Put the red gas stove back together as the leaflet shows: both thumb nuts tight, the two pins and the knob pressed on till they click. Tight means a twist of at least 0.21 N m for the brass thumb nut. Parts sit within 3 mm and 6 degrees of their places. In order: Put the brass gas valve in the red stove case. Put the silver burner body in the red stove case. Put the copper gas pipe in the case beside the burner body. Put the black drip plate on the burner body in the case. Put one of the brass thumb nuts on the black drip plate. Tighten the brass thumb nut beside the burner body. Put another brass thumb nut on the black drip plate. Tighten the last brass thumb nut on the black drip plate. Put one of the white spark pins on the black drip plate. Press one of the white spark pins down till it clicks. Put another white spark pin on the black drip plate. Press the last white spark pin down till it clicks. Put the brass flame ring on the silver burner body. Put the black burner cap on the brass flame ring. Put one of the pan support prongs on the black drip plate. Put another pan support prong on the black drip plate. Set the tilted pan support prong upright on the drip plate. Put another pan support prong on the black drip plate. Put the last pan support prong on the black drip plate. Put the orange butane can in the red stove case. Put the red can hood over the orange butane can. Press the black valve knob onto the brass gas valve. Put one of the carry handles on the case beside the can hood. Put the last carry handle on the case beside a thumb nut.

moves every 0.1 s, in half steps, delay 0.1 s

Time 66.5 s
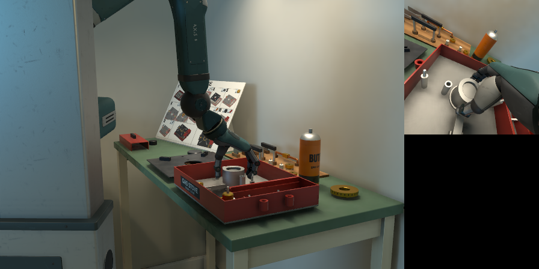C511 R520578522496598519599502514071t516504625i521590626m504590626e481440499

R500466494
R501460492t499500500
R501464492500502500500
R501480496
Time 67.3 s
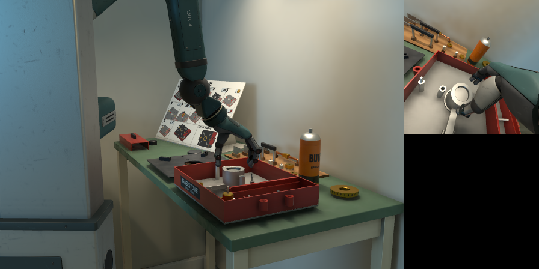C511 R521570520497598518599501513071t515504625i521590626m504590626e475433496

Rt500499500i499502500m500494498
Rt500494500i498508500m500477490
Rt500488499i496513499m500462473
Rt500486498i495513498m501463460
Rm504479462
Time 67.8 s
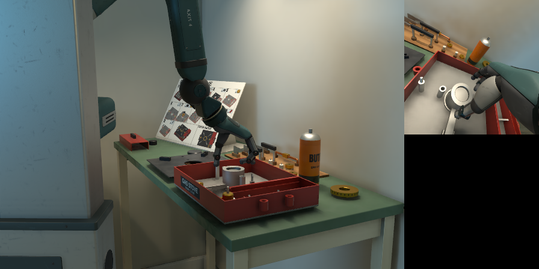C511 R521570520497598518599501513069t515493624i517603625m505551598e475433496

hold
hold
Rm500500497
Rt500502501i500499501m500500498
R504488506t500518502i500488502
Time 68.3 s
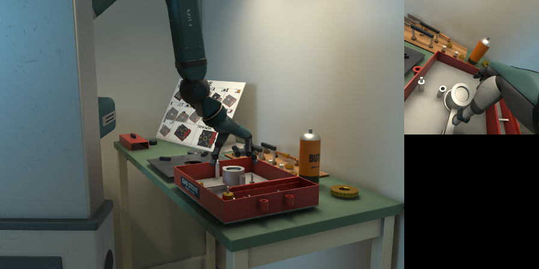C511 R521570520497598518599501513072t515488623i515606624m506544575e475433496

R510470514500498500500t500517502i500488502
R524470535500494500500t500512500i500489500
R541484562500490500500t500508499
R555496579500488500500t500510500
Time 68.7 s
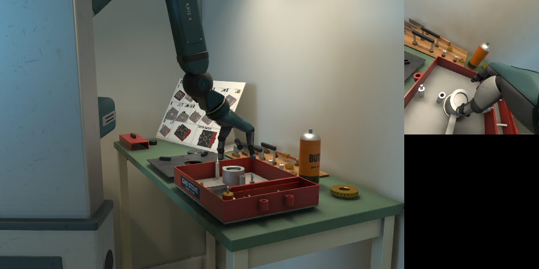C511 R524565526496598518599501517047t515505625i515590627m506544574e472431497

R558500586500486500500t500513500i500493499
R558498588500488500500t500511500i500489500
R558498588500488500500t500509500i500488500
R558500586501490498500t500509500i500488500
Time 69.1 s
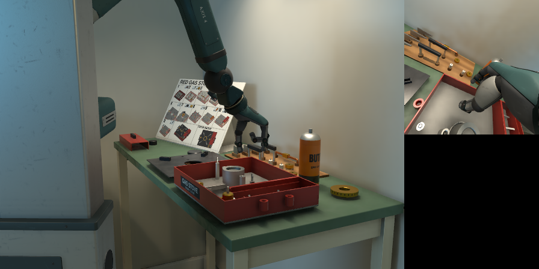C511 R537565544494598517597501526029t515518625i515581625m506544574e476437505

R558500586501490498500t500508500i500488500
R556498585501492498500t500500499i500497500
R556498585501492498500t501508498i501490498m500500498
R558500586501492498500t501502499i500496499m500499500
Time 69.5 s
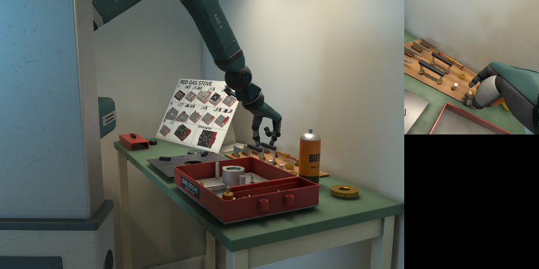C511 R548565561493598517595501532017t515525624i515570626m506544574e479444510

R558500586501492498500t501510498i501490498m500500498
R558500586501494498500t500499501i499500501m500500501
R558500586503494499500t500503500i500497500m500501500
R556508581501494498500t499496501i499503501m500500502
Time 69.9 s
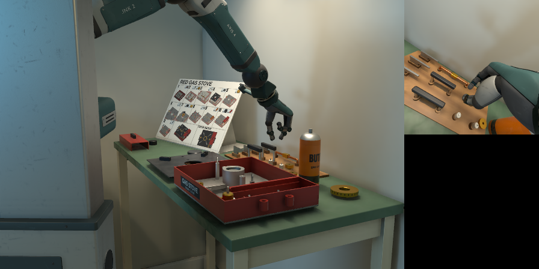C511 R562565582492598516593501538008t516531623i516564625m506543573e485461520

R552520574501494498500
R537530554
R519538527
R506530508
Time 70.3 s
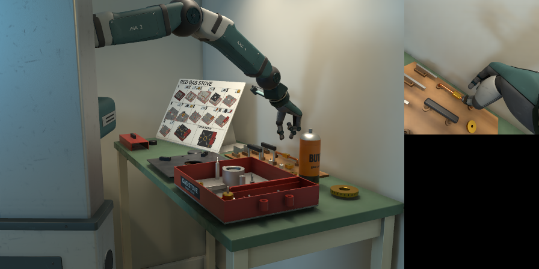C511 R572569596492599515591501541012t515528624i515566625m506543574e488480525

R502514501
hold
R500500500501500498500
R500500500
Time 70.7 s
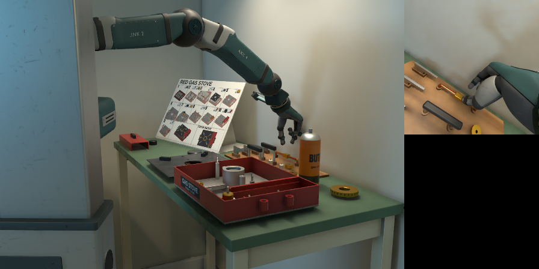C511 R572572596492598516591501541012t515528624i515566625m506543574e488481525

hold
R500510500
R499526504
R498538506
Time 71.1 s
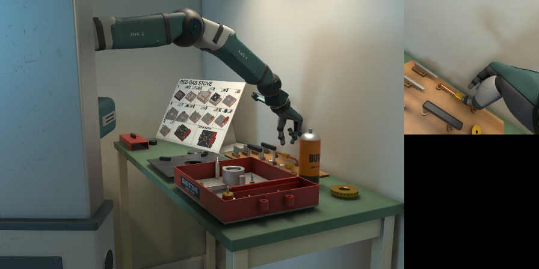C511 R572574597493598516591500541012t515528624i515566625m506543574e489483525

R496540505500500500500
R496536505
R498530506
R499520504500500500500
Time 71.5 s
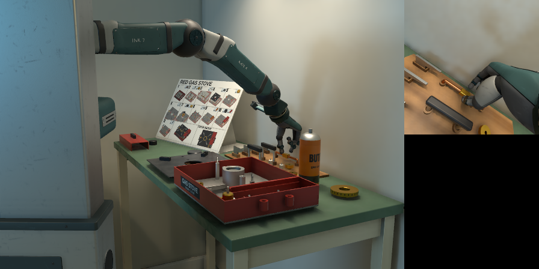C511 R571582598493598516591500541012t515528624i515566625m506543574e489491526

R499508502
hold
hold
Rt500504500i500496500
hold
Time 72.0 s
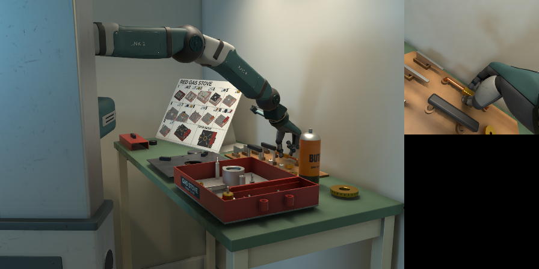C511 R571584598493598516591500541012t515528624i515566625m506543574e489492526

Rt500504500i500495500
Rt500503500i500495500
Rt500503500i500495500
Rt500503500i501495500
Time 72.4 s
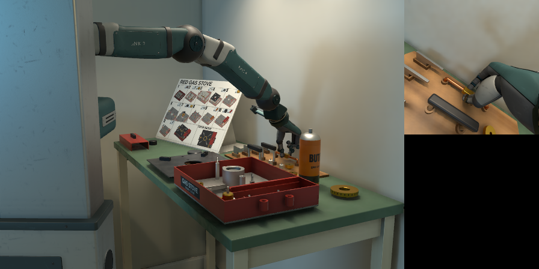C511 R571584598493598516591500541004t515532624i516560626m506543574e489492526

Rt500501500i500497499
Rt501507498i502492497m500500498
Rt501513496i502487495m500500497
Rt501515495i502486495m500500497
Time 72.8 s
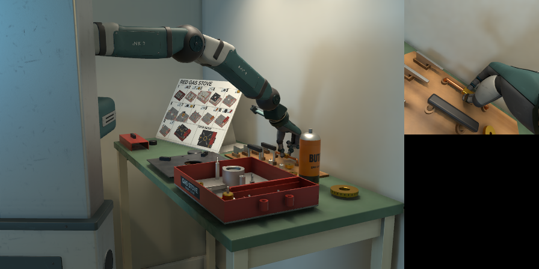C511 R571584598493598516591500541003t515533624i516558625m506543574e489492526

Rt501515495i502485495m500500497
R500496500m500500497
R500480500m500500497
R498462499m500500497
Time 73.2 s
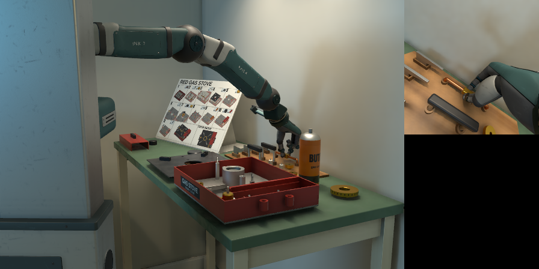C511 R571584598493598516591500541002t515534624i516557625m506544570e489491526

R498440499
R499424497t502515495m500500497
R494414492496496501500
R487418481492492499500m500500497
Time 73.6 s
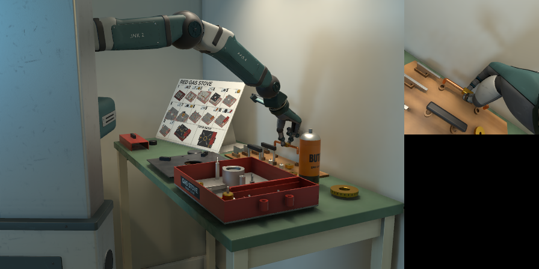C511 R571572598493598516591500541002t515534624i516557626m506544567e488481526

R474446464483484501500
R463478452477478501500
R460496447477474501500m500501498
R461500445476474503500
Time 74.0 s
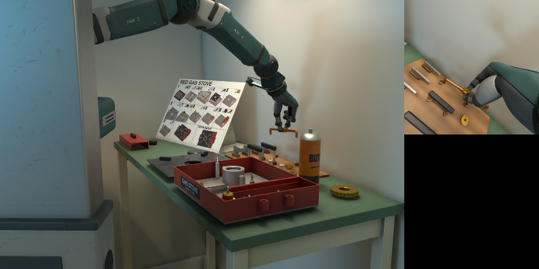C511 R565560589492600502585505553002t515534624i516557626m507544564e484463522

R460500443476472503500
R460500443476472503500
R459500445477472505500
R457502444477472505500
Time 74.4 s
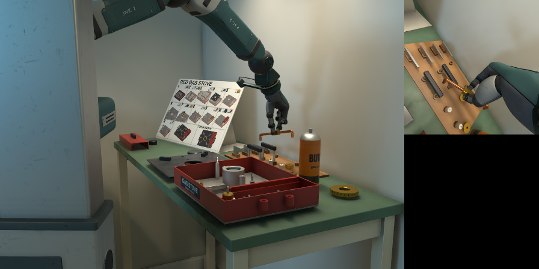C511 R556560576493598484572517567002t515534624i516557626m507545563e482454518

R458502442479472506500
R461500445479472506500
R467500454484476505500
R476502465488482505500
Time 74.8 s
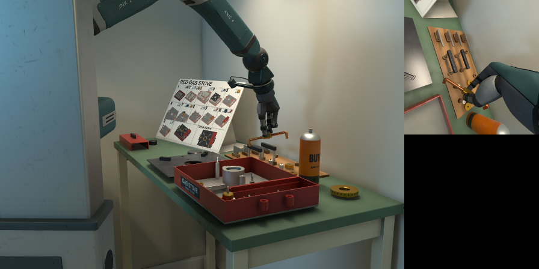C511 R547560563495594468556530577002t515534624i516557626m507545563e479448515

R487500481
R497500495497496501500
hold
R500500500
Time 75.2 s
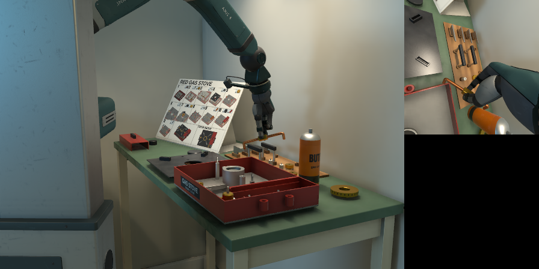C511 R545560559496593463550534580002t515534624i516557626m507545563e479447514

B501500502
B508500511
B516500523
B520501529
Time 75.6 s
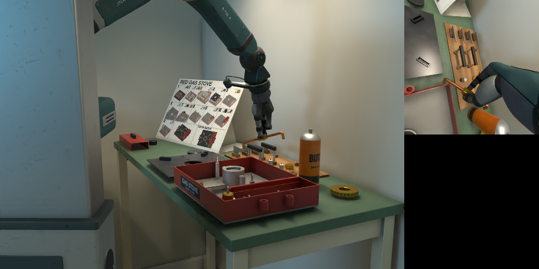C511 R544560562496593464549534580002t515534624i516557626m507545563e478447516

R499500504 B515500522
R501498498 B502500511
B485500512
R500498494 B469499523
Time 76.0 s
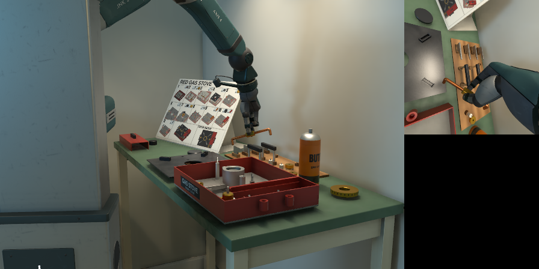C511 R537560575499593463544534583002t515534624i516557626m507545563e474447523

R497498497 B456499536
R496498499 B448498542
B445498546
B447498543
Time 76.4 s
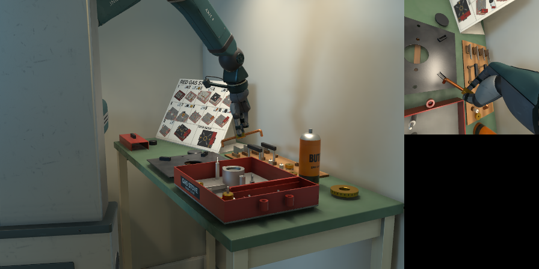C511 R527560569502593463536534587002t515534624i516557626m507545563e470447513

B455499537
B467499527
B482500515
R501502503
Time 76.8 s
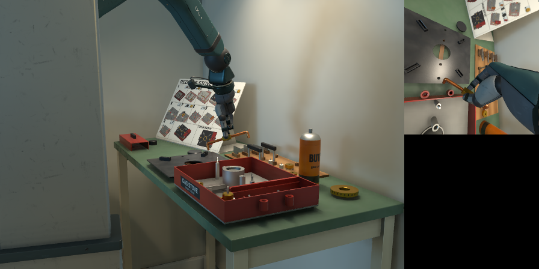C511 R516560560506593464525533591002t515534624i516557626m507545563e466447497

hold
R501500503
hold
hold
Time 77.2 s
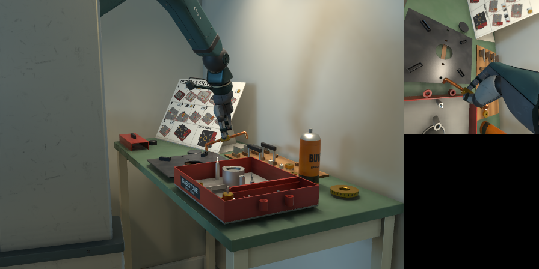C511 R516560560506593464525534591002t515534624i516557626m507545563e466447497

hold
hold
hold
R497500491494490500500
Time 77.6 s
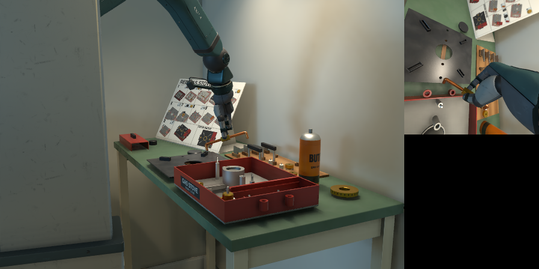C511 R516560560506593464525534591002t515534624i516557626m507545563e466447497

R492500479487476500500
R490500465480462502500
R488500454473450504500
R484502444470440507500
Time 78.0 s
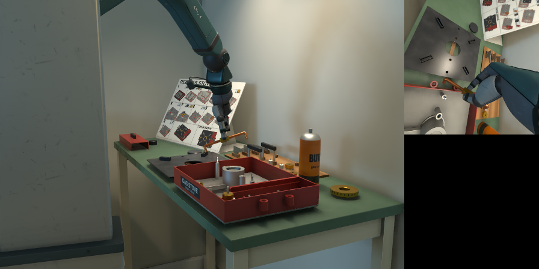C511 R515560554515588456505544590002t515534624i516557626m507545563e466446497

R482502438471434512500
R482502433472430514500
R480502431473428519500
R481500429476430522500
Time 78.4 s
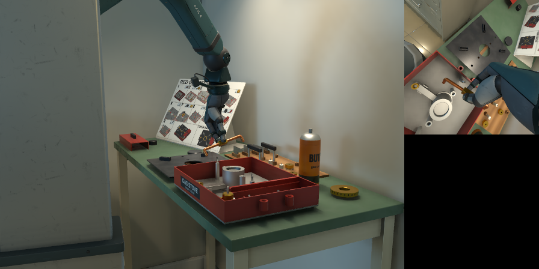C511 R512560540533580450459560569002t515534624i516557626m507545563e466445495

R483500427479430527500
R483498427482430530500
R484498426485432533500
R483498423490434539500
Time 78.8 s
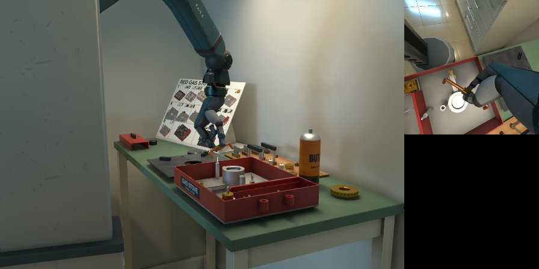C511 R509560526541580457425556534002t515534624i516557626m507545563e467443493

R483498423493436542500
R485498424497438547500
R486500426501442549500
R488508433506452548500
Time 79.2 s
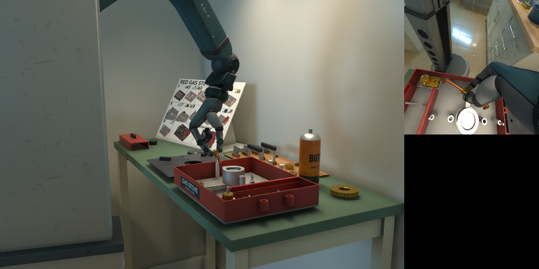C511 R506560510532590472405530488002t515534624i516557626m507545563e471442488

R489520444507462542500t503515495
R492536466504478527500
R495542488503492511500
R496528499
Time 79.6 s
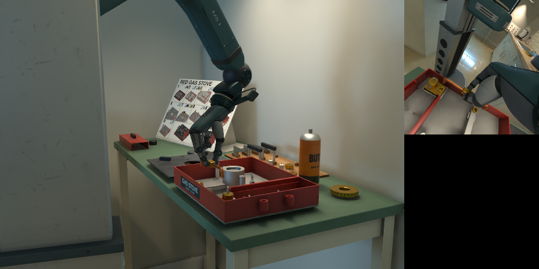C511 R503566498510598483408503461002t516534624i516557626m507545563e478448486

R497508501500500500500
R498500499
hold
R500502500
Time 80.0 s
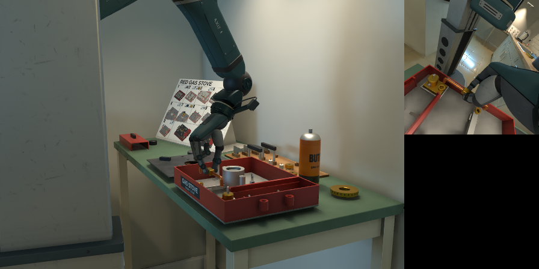C511 R503568498510598483408503461002t516534624i516557626m507545563e478448486

R500510500
R500522500501498503500
R502526501
R502522501502498501500
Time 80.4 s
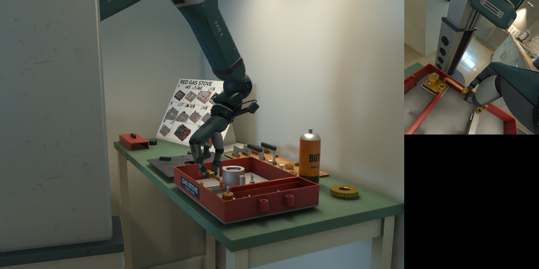C511 R503571498509598484409502460002t516534624i516557626m507545563e480451487

R500512500
hold
hold
hold
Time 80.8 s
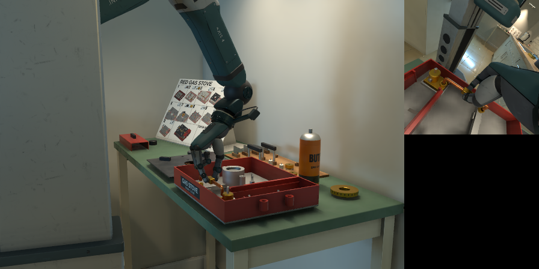C511 R503574498509598484409502459002t516534624i516557626m507545563e480452488

R500510500499500502500
R500522500
R500526500
R500520500500500500500
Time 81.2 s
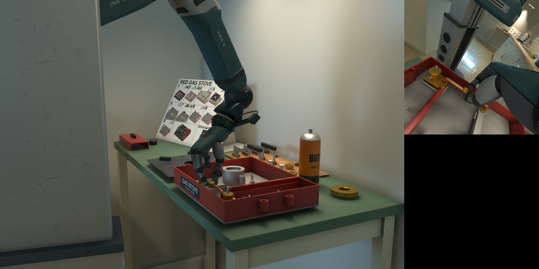C511 R503577498509598484409501459002t516534624i516557626m507545563e481454488

R500510500
hold
R500506500
hold
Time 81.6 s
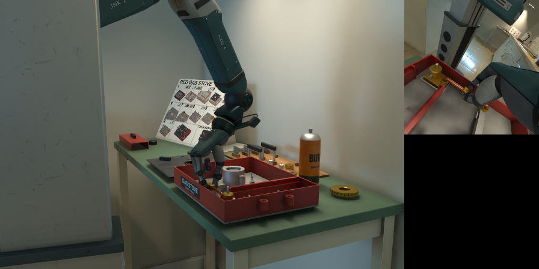C511 R503578498509598484409501459002t516534624i516557626m507545563e482456489

Rt501511497i502489496
Rt500504499i500496499
R500506500t500499500i500501500
Rt500497500i500503500
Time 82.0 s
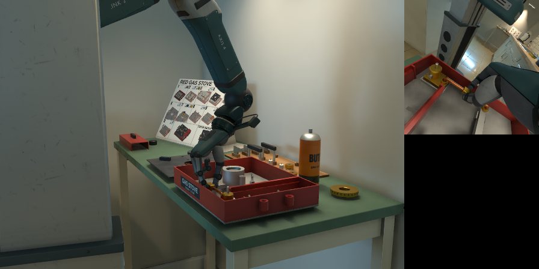C511 R503578498509598484409501459003t516533624i516558626m507545563e482456489

Rt500497500i499504500
Ri499504500
hold
Ri499505501
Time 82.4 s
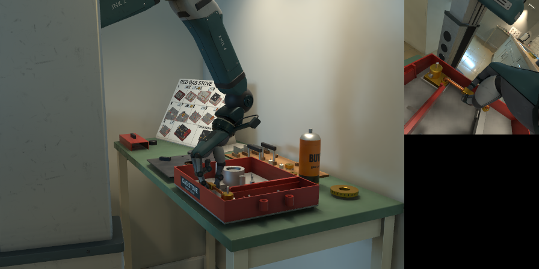C511 R503579498508598484409501459007t516530624i516558625m507545563e482456489

Ri499506501
hold
R496500499i499507501
R495484503
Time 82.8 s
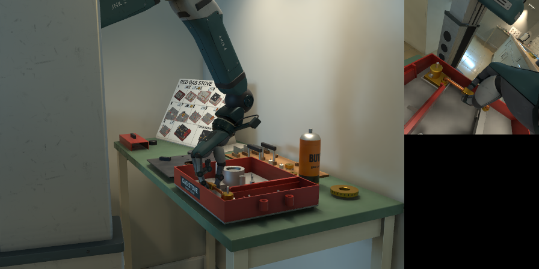C511 R504579498508598484409501459007t516530624i516558625m507545563e482456489

R494466504i498508502
R494458506t500502500i499506501m500500502
R496464505500498500500t500501500i500500499
R499480504i500498499m500499507
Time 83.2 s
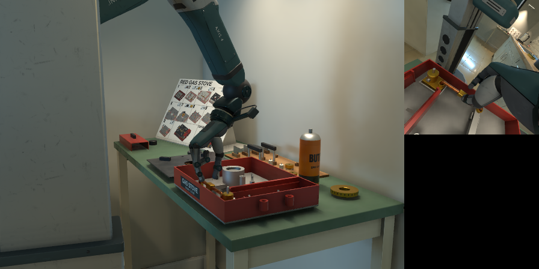C511 R503571499509598484409502458010t516531624i515566626m507545564e479451488

Rt499500500i500497499m500499504
Ri500498500m500499507
R500500500m500500505
Rm500500501
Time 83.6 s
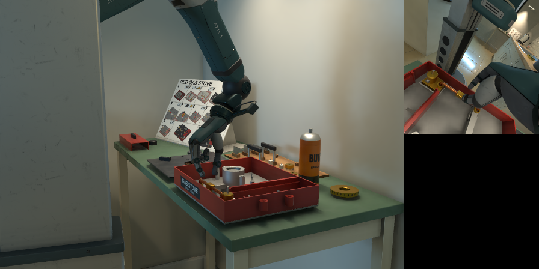C511 R502570499509598484409501458008t515531624i515564625m507543570e479450488

Rt500495501i500506501
Rt500483502i499520502m499500500
Rt500468501i499530501m499500502
Rt500465498i500531498m500500502
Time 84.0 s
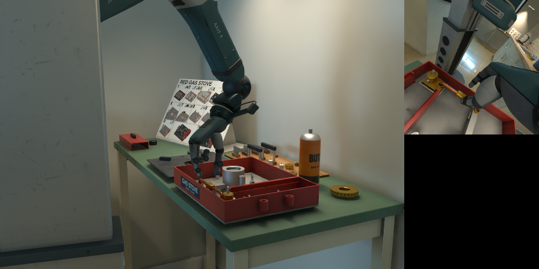C511 R502570499509598484409501458025t515520626i514577627m506543571e479450488

Rt500473497i501523496m500500502
Rm500500502
hold
hold
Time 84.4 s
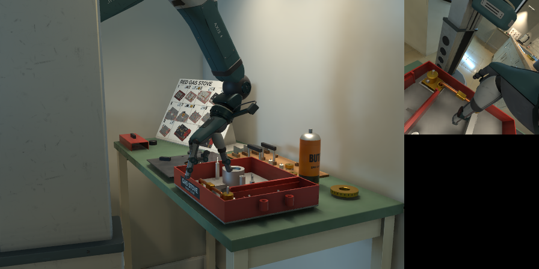C511 R502570499509598484409501458071t515488623i515605624m506543574e479450488

R499476502499502497500t500505501i500494501
R498452508498506493500t500515501i500489502
R488452525497516478500t500515500i500487501
R481466544495528463500t500512496i500487494
